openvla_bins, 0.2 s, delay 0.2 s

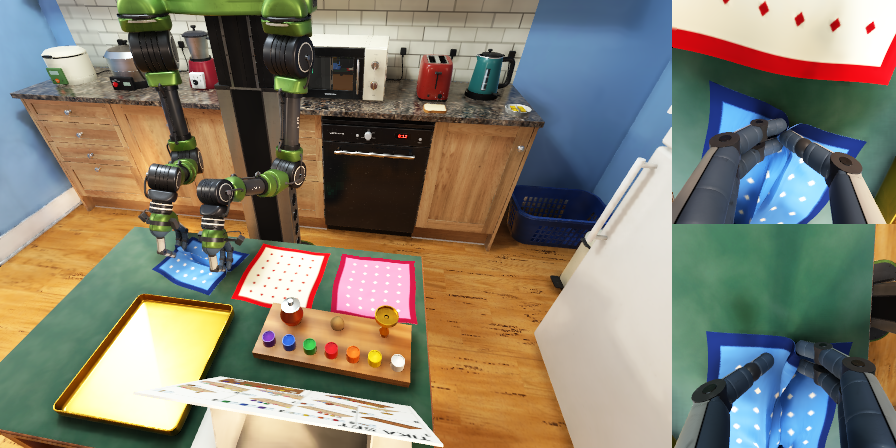R -504 80 1036, 1 74 67, 25 -65 72, 23, tips 0 -20 145, 12 21 146, -12 20 146. L -337 130 983, 1 77 64, -15 63 -76, 0, tips 0 4 141, 12 -6 144, -12 -8 144. Base. Camera 1534, 0 -78 -63

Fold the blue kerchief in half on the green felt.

128 128 130 126 128 128 29 128 132 127 128 124 128 128 124 128 128 128 128 128 128 128 0 128 128 128 128 128 128 128 128 128 128 128 128
